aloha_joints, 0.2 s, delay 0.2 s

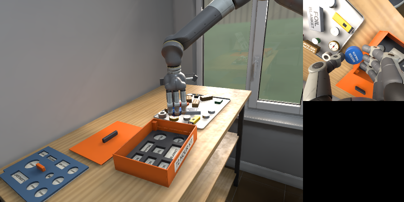R joints 15 52 37 86 -59 64 -106, 690 82 119, 5 -8 -100, -57 82 -9, 51, tips 0 -37 176, 30 33 178, 0 37 178, -30 33 178. Torso joints 860. Base. Camera 260 825 484, 57 -74 -35, -81 -58 -9
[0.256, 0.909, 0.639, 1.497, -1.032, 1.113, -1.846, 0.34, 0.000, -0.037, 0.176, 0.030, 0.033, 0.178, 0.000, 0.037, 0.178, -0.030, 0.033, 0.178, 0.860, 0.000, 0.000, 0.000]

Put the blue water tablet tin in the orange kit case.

[0.081, 0.974, 0.639, 1.342, -1.082, 1.217, -1.803, 0.24, 0.000, -0.035, 0.176, 0.030, 0.033, 0.178, 0.000, 0.033, 0.178, -0.030, 0.033, 0.178, 0.861, 0.000, 0.000, 0.000]
